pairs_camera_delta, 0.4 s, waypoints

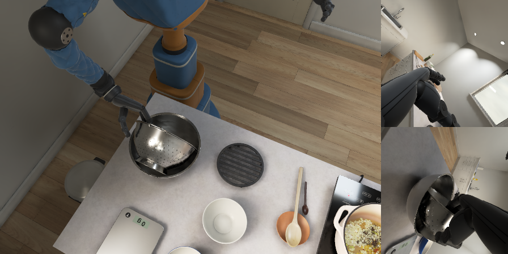R -188 17 1045, 13 99 2, 94 -13 33, 37, tips 17 20 123, 26 73 125, 6 74 125, -15 72 121. L 405 -416 1024, -56 69 -45, -82 -49 28, 96, tips 17 13 122, 29 -106 124, 6 -107 125, -18 -107 121. Camera 2011, -2 -48 -88

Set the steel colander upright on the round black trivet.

R: position x=+0 y=+0 z=+0 rotation rx=+0.0 ry=+0.0 rz=+0.1 grip=-10 thumb thumb_x=-1 thumb_y=+5 thumb_z=+0 index index_x=+0 index_y=-4 index_z=+0 middle middle_x=+0 middle_y=-3 middle_z=+0 ring ring_x=+0 ring_y=-2 ring_z=+0 | L: position x=+0 y=+0 z=+0 rotation rx=-0.1 ry=+0.0 rz=+0.0
